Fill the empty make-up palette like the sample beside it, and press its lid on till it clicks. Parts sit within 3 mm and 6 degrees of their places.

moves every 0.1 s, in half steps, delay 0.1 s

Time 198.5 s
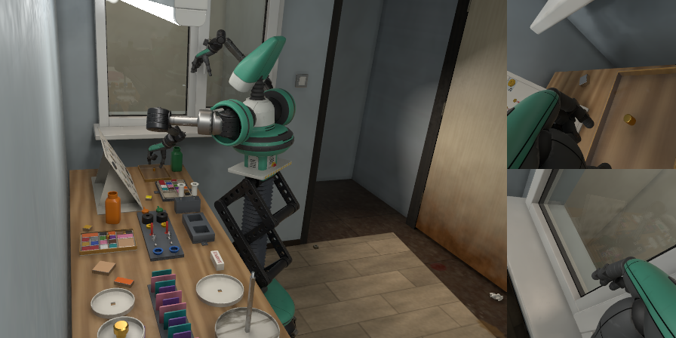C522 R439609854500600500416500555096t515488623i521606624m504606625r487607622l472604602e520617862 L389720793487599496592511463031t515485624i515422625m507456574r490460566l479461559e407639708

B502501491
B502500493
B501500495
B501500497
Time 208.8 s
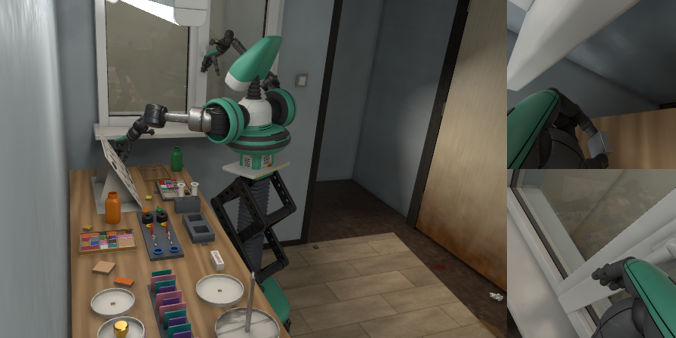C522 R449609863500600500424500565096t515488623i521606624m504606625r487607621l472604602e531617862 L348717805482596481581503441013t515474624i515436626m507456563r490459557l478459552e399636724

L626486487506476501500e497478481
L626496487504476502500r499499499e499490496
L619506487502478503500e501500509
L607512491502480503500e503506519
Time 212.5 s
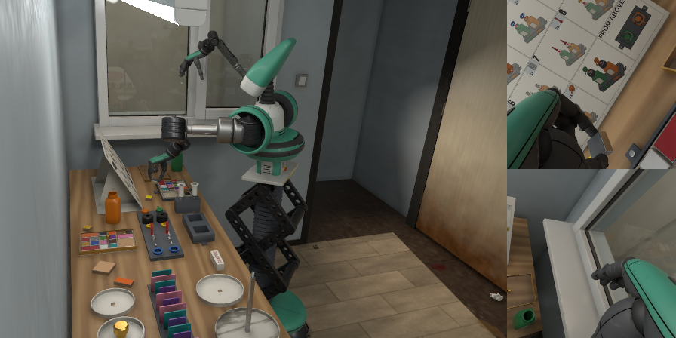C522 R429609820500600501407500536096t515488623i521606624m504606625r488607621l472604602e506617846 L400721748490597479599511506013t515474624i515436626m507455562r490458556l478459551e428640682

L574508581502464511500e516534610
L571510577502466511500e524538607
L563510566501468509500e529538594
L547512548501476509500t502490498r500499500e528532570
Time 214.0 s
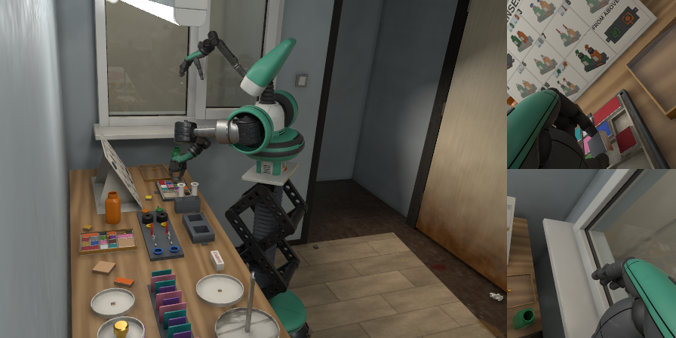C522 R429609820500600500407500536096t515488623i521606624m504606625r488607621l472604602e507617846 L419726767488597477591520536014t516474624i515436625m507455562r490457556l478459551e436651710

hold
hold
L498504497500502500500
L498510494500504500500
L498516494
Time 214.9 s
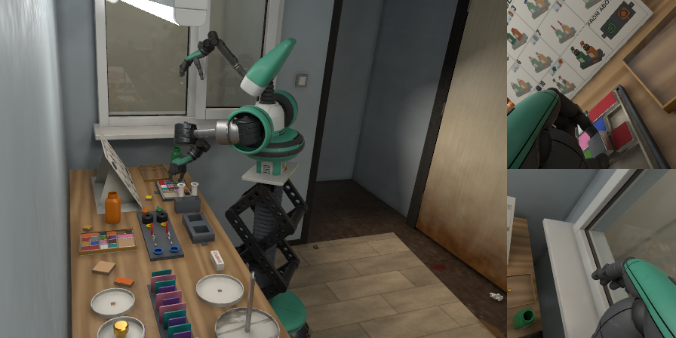C522 R429609820500600500407500536096t515488623i521606624m504606625r488607621l472604602e507617846 L419730766488597477592520534014t516474624i515436625m507455562r490457556l478459551e437653709

L502504499
L505502497
L507500496
L506500498
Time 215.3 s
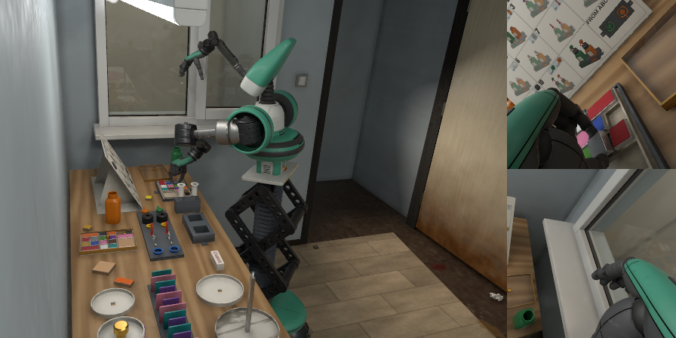C522 R429609820500600500407500536096t515488623i521606624m504606625r488607621l472604602e507617846 L420730766488597477592520534013t516474624i515436626m507455562r490457556l478459551e437653709

L503502498
L500504500
hold
L500502500
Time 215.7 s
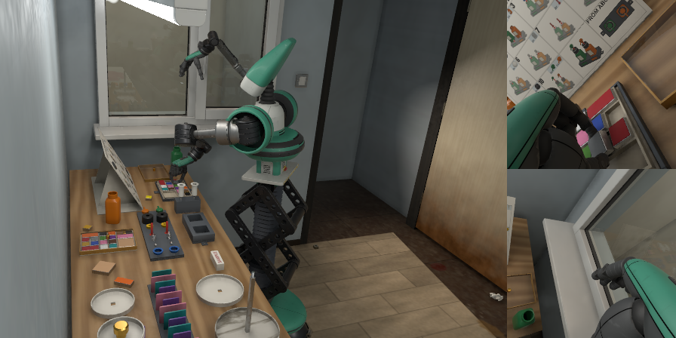C522 R429609820500600500407500536096t515488623i521606624m504606625r488607621l472604602e507617846 L420731766488597477592520534013t516474624i515436626m507455562r490457556l478459551e437654709

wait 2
Lt500495499i501506499
L500502500t499500500i500501500
Lt500501500i500499500
Lt500502500i500499500
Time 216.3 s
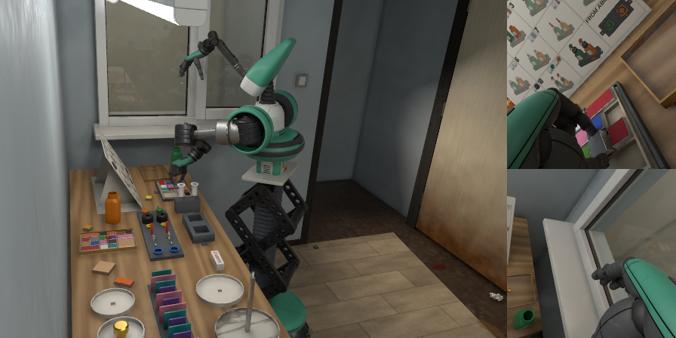C522 R429609820500600500407500536096t515488623i521606624m504606625r488607621l472604602e507617846 L420731766488597477592520534015t516475624i515435626m507455562r490457556l478459551e437654709

L502500499t500502500i500498500
L501494497t500503500i500497500
L499478496t500508500i500489499m500501504r500501502l500501501
L497458492t499513500i500485499m500502507r501503504l501502505
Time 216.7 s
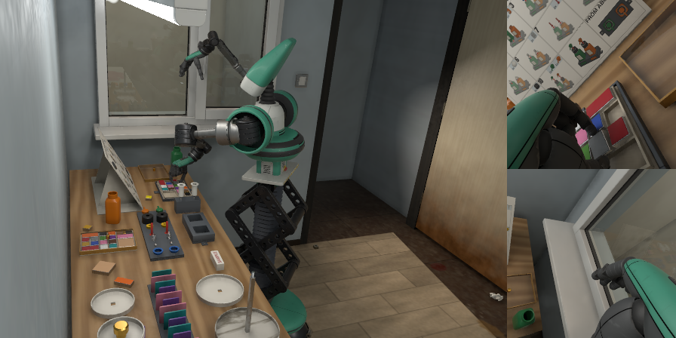C522 R429609820500600500407500536096t515488623i521606624m504606625r488607621l472604602e507617846 L420731766488597477592520534019t516478624i515432626m507455562r490457556l478459551e436653709

L495436475502494499500t499516500i500483500m499501508r500502506l500501504e479462468
L490420449504488499500t499517500i500483500m499500507r500501503l500501503e472452447
L484420415504482499500t500514500i500487500r500500502l500500502e466432421
L478432385503480498500t500508500m500500503r500500502e469408407
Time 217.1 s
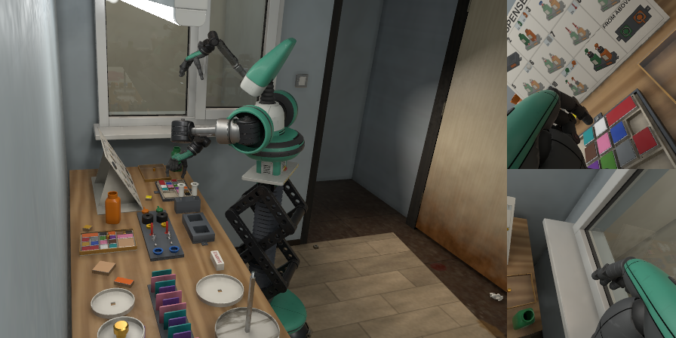C522 R429609820500600500407500536096t515488623i521606624m504606625r488607621l472604602e507617846 L419718760489597479590519539048t515496625i515411626m506456572r490460562l478460556e431644699

L473452364502478496500l501500502e479400396
L472468355504478495500i500499500r500500502e490424381
L473482352505478497500r500500502l500500502e502456371
L475492351503478498500r500500502l500500502
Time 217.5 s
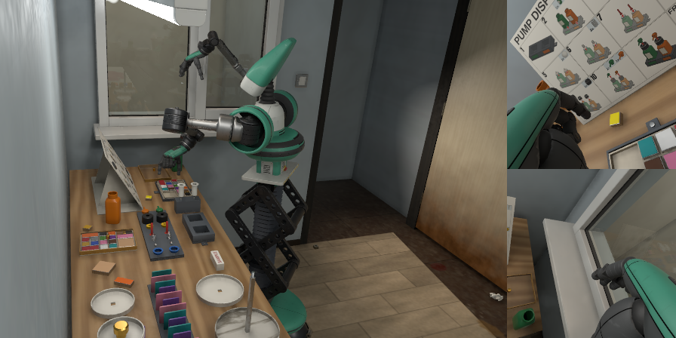C522 R429609820500600500407500536096t515488623i521606624m504606625r488607621l472604602e506617846 L413709733493598481584516551056t515502625i515405625m506456574r490460564l479461558e428629676

L474494354503478498500r500500502
L475498355503478498500
L475500355504478499500
L475500355504478499500
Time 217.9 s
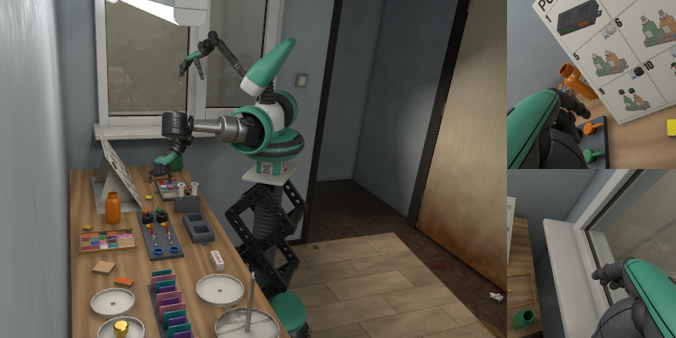C522 R429609820500600500407500536096t515488623i521606624m504606625r488607621l472604602e506617846 L408708704497599484576513564056t515502625i515405625m506456574r490460566l478461559e436629648

L475500355504478499500
L475500358504480499500
L473500356504480499500
L473500356506480501500
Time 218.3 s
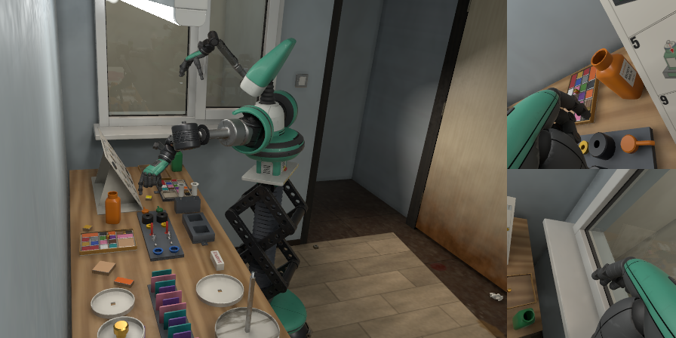C522 R429609820500600500407500536096t515488623i521606624m504606625r488607621l472604602e506617846 L402708676500599487566510574056t515502625i515405625m506456574r490460566l478461559e453633625

L473500356506478501500
L473500356504478502500
L472500355503478501500
L472500355504480502500
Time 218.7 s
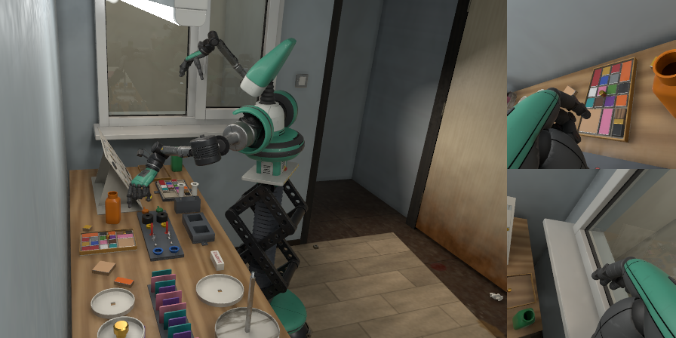C522 R429609820500600500407500536096t515488623i521606624m504606625r488607621l472604602e506617846 L397708647501600491555507584056t515502625i515405625m506456574r490460566l478461559e470638614

L473502356504480502500
L473502356504480502500
L472508358504478502500
L472516358504478502500
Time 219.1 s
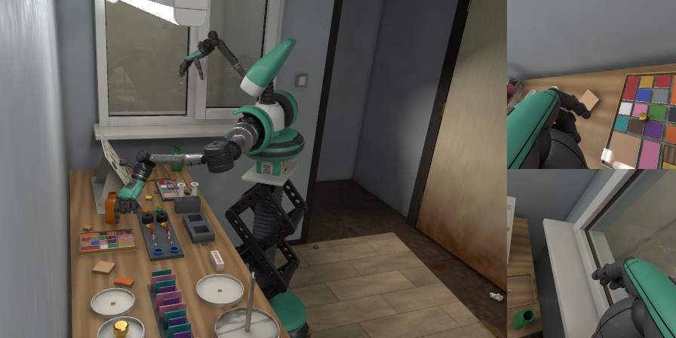C522 R429609820500600500407500536096t515488623i521606624m504606625r488607621l472604602e506617846 L391709617502600495542504590056t515502625i515405625m506456574r490460566l478461559e478640611

L471530360504478502500
L474544368505480504500
L478560392503482505500
L484570419502484503500
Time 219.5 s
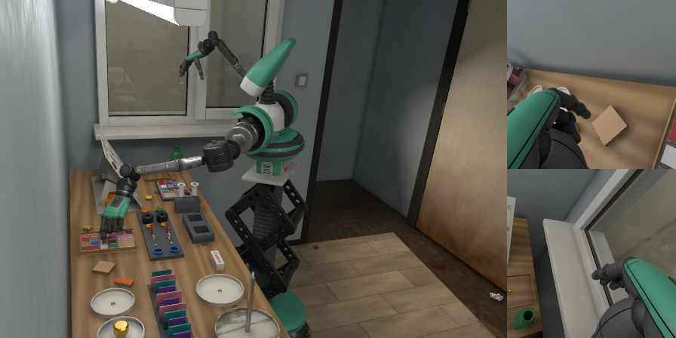C522 R429609820500600500407500536096t515488623i521606624m504606625r488607621l472604602e506617846 L386716590501600499529501596056t515502625i515405625m506456574r490460566l478461559e473639613

L490566453501488502500
L493554478501490502500
L497538495
L497524499
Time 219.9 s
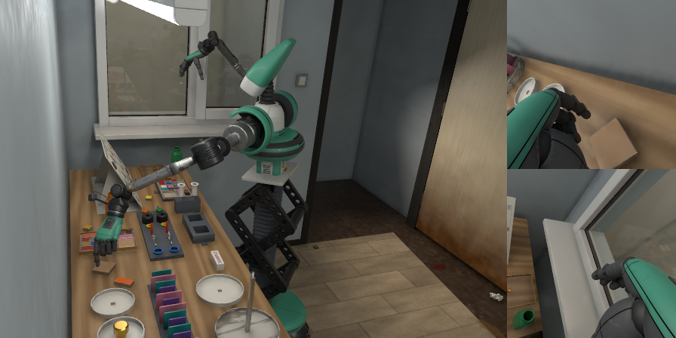C522 R429609820500600500407500536096t515488623i521606624m504606625r488607621l472604602e506617846 L384728581500600501521499598056t515502625i515405625m506456574r490460566l478461559e464639617

L500512500
hold
hold
hold
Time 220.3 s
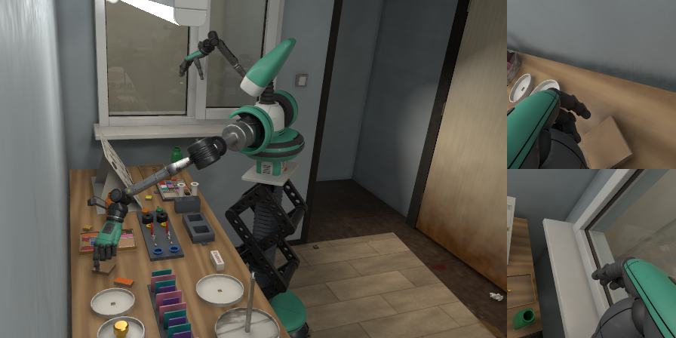C522 R429609820500600500407500536096t515488623i521606624m504606625r488607621l472604602e506617846 L384730581500600500521500598056t515502625i515405625m506456574r490460566l478461559e463640618

L500510500500496500500t500496500i500505500
L498518497498494501500
L498522497498494501500i500505500
L499520498500496500500t500497500i500505500
L499512498500496500500t500497500i500505500
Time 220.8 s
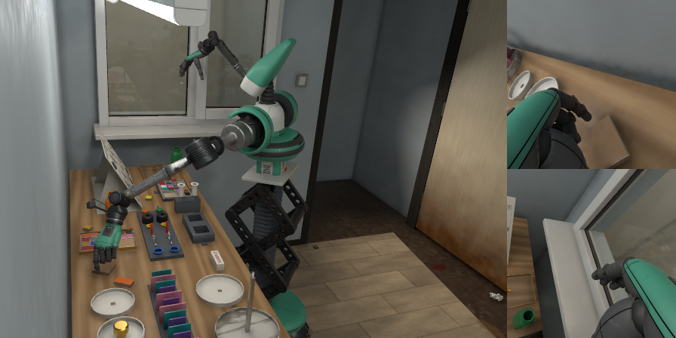C522 R429609820500600500407500536096t515488623i521606624m504606625r488607621l472604602e506617846 L384734581500600500517500598049t515498625i515411625m506456574r490460566l478461559e460641620

L500506500t500497500i500505500e499510503
Lt500497500i500505500
Lt500497500i500505500
Lt500497500i500505500
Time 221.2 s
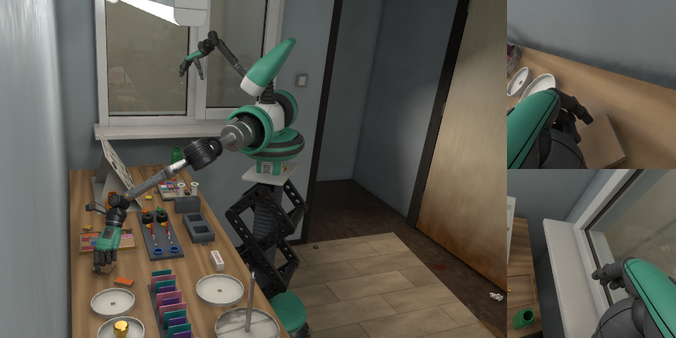C522 R429609820500600500407500536096t515488623i521606624m504606625r488607621l472604602e507617846 L384735581500600500516500599042t515494625i515417625m506456574r490460566l478461559e460642620

Lt500497500i500505500
Lt500497500i500501500
Lt500499500i500503500
Lt500494500i500507500m500500498r500500498l501500499
Lt501490500i501512499m500500497r500500497l501500497
Lt501489500m500500497
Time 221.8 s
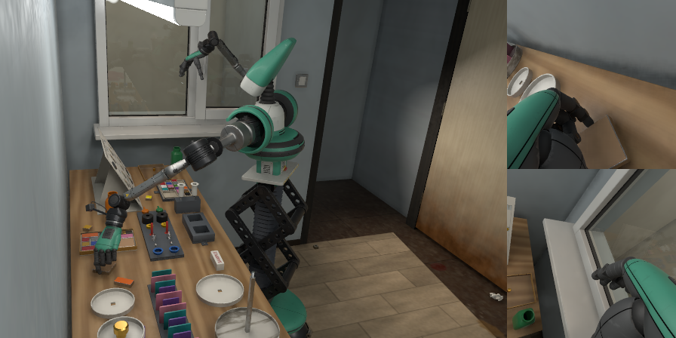C522 R429609820500600500407500536096t515488623i521606624m504606625r488607621l472604602e507617846 L384735581500600500516500599038t515492625i515421626m506456573r490460565l479461559e460642620

Lt500487499i501512498m500500497r500500497l501500497
Lt500487499m500500497r500500497l501500498
L500490500m500500497l500500498
L499472503m500500497r500500497l500500498
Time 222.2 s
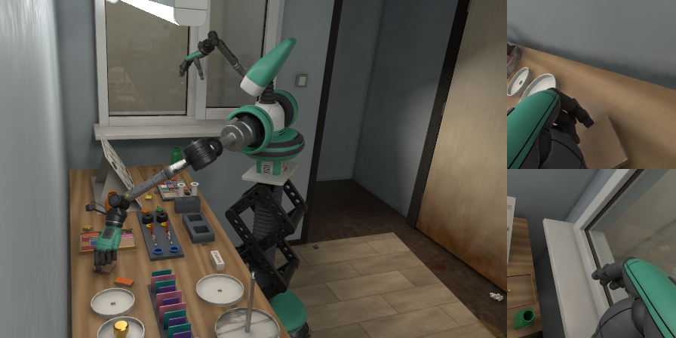C522 R429609820500600500407500536096t515488623i521606624m504606625r488607621l472604602e507617846 L384735581500600500516500599037t515492625i515422625m506456568r490460561l479460555e460642620

L503448515500504500500
L506426534502512499500m500500497r500499497l500499498
L514418563502520499500
L520422595502524499500m500500497l500499498
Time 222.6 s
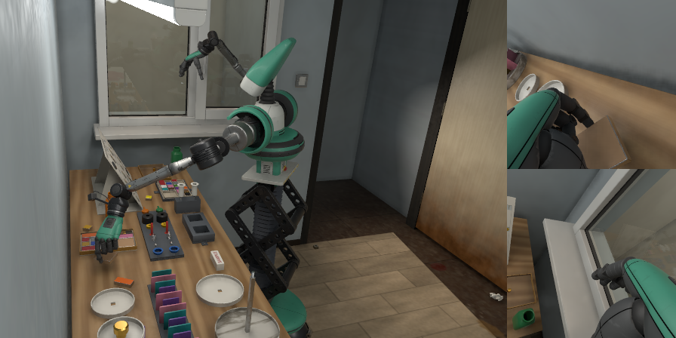C522 R429609820500600500407500536096t515488623i521606624m504606625r488607621l472604602e507617846 L385722587500600500523500597037t515492624i515422625m506456565r490459558l479460553e469638614

L527438622503526498500m500499498r499499498
L528456635503526498500
L529474640502526496500e524502493
L530486641502526496500r500498499l500499499e509504499
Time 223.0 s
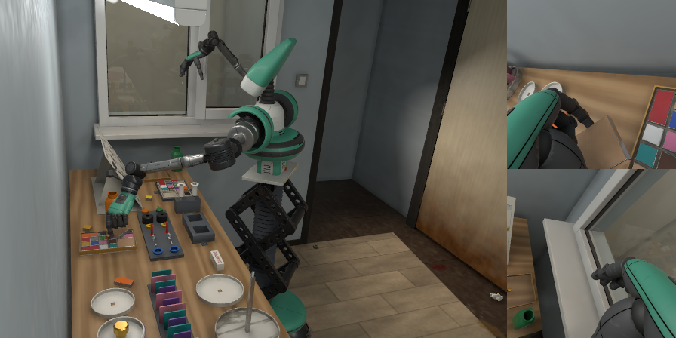C522 R429609820500600500407500536096t515488623i521606624m504606625r488607621l472604602e507617846 L390712612501600501539499592038t515492624i515422625m506455563r490458556l478459551e478637610

L529494644502526496500e493506504
L529496644502526496500
L531500643502526496500
L531502643504526495500
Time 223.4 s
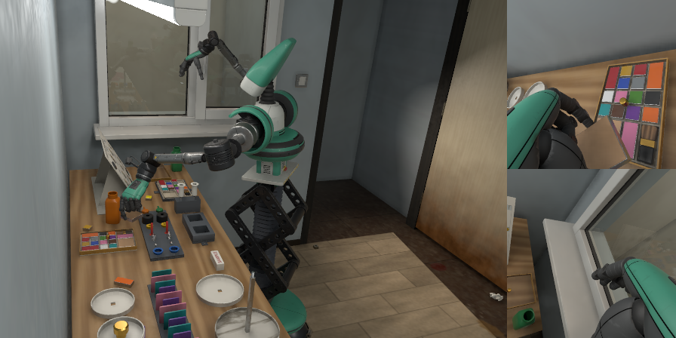C522 R429609820500600501407500536096t515488623i521606624m504606625r488607621l472604602e506617846 L396711640503600501555498584038t515492624i515422625m506455563r490457556l478458551e475637612

L531502643502528496500
L530500641502528496500
L529500640502526496500
L529500640502524496500
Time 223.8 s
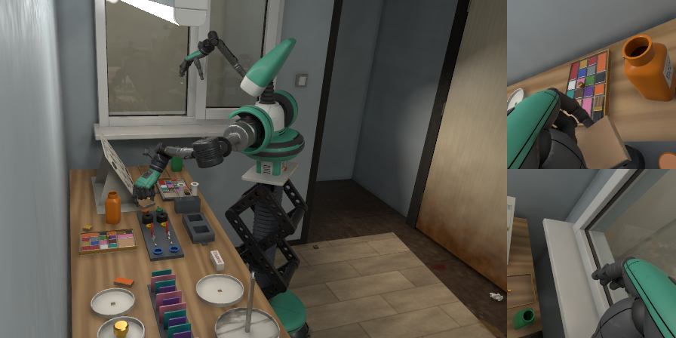C522 R429609820500600501407500536096t515488623i521606624m504606625r488607621l472604602e506617846 L403711668505600501569496572038t515492624i515422625m506455563r490457556l478458551e463638617

L529500640501526497500e414498562
L530498641501526497500e412494574
L529498640501526497500
L529502640502526496500
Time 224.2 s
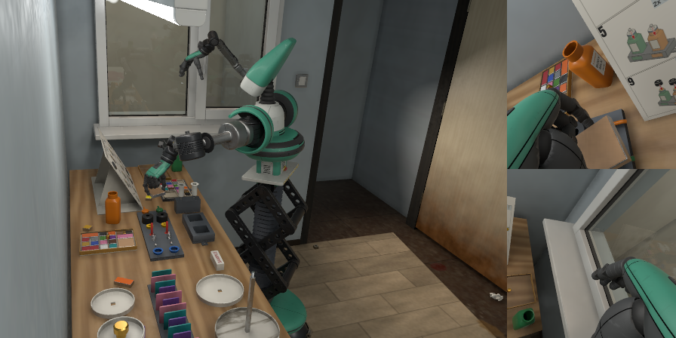C522 R429609820500600501407500536096t515488623i521606624m504606625r488607621l472604602e506617846 L409711697507600500581494559038t515492624i515422625m506455563r490457556l478458551e446638632

L528510638502526496500
L528518638501526497500e435514611
L527532626501524497500e447516608
L523544605502522499500e464522594
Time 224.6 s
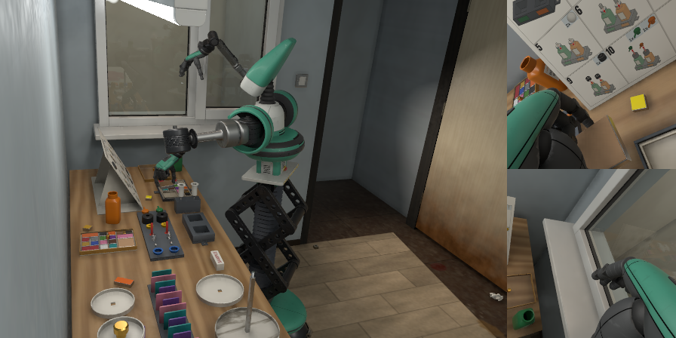C522 R429609820500600501407500536096t515488623i521606624m504606625r488607621l472604602e506617846 L415715724509600499590492544038t515492624i515422625m506455563r490457556l478458551e433641654

L516552574502518499500e480524567
L509550542502514499500
L503542519502508499500
L502528506
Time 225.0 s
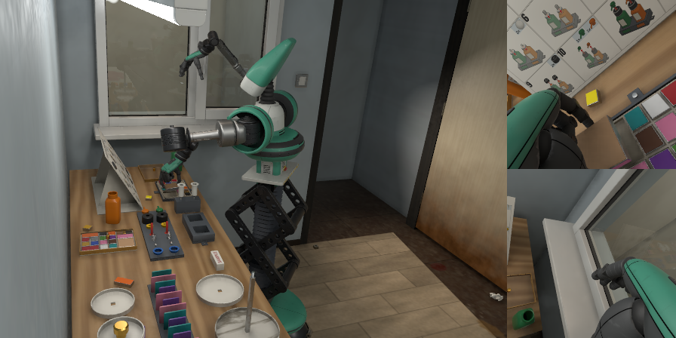C522 R429609820500600500407500536096t515488623i521606624m504606625r488607621l472604602e506617846 L417725735510599498593491535038t515492624i515422625m506455563r490457556l478458551e430645664

L501516502
hold
hold
hold
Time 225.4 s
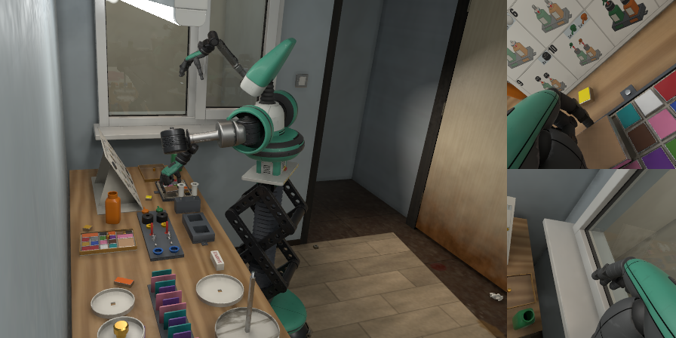C522 R429609820500600500407500536096t515488623i521606624m504606625r488607621l472604602e506617846 L417727735510599499594491534038t515492624i515422625m506455563r490457556l478458551e430647665

hold
L497500499
L494502499
L496508498
L499514498
L502516499
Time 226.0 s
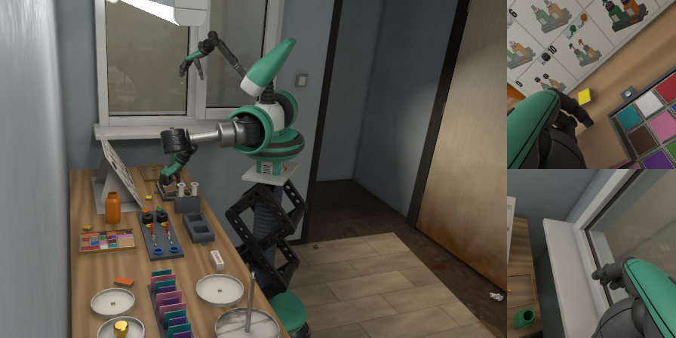C522 R429609820500600500407500536096t515488623i521606624m504606625r488607621l472604602e506617846 L416728735510599499594491534038t515492624i515422625m506455563r490457556l478458551e431647665

L500512500
L500506500
L497502499
L496500501
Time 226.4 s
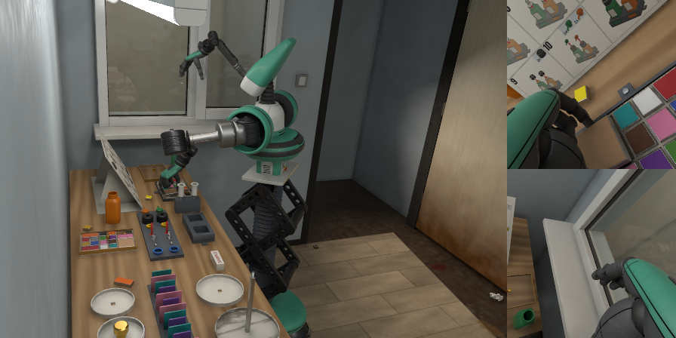C522 R429609820500600500407500536096t515488623i521606624m504606625r488607621l472604602e506617846 L416731735510599499593491534038t515492624i515422625m506455563r490457556l478458551e431648665

L492500503
hold
hold
hold
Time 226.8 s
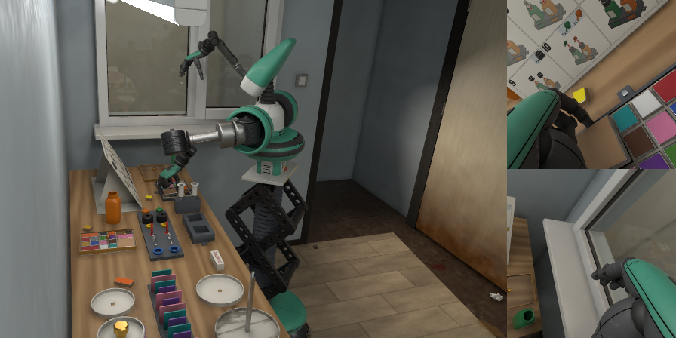C522 R429609820500600500407500536096t515488623i521606624m504606625r488607621l472604602e506617846 L415731735510599499594491534038t515492624i515422625m506455563r490457556l478458551e431648665

L502500499
hold
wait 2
L500500500t500494500i501506500
Lt500501500i500501500
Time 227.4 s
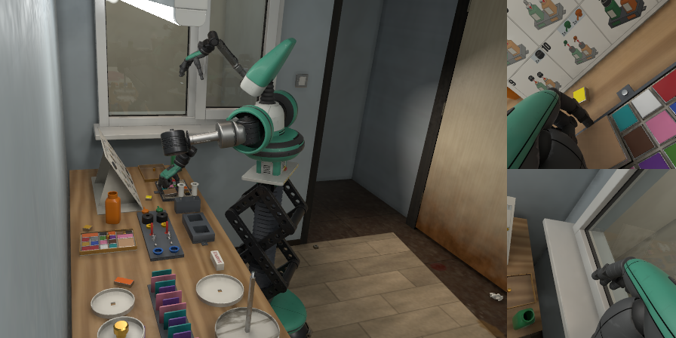C522 R429609820500600500407500536096t515488623i521606624m504606625r488607621l472604602e506617846 L415731735510599499594491534038t515492624i515422625m506455563r490457556l478458551e431648665

Li500499500
Lt500502500i500499500
Lt500502500i500498500
L502494499t500503500i500497500
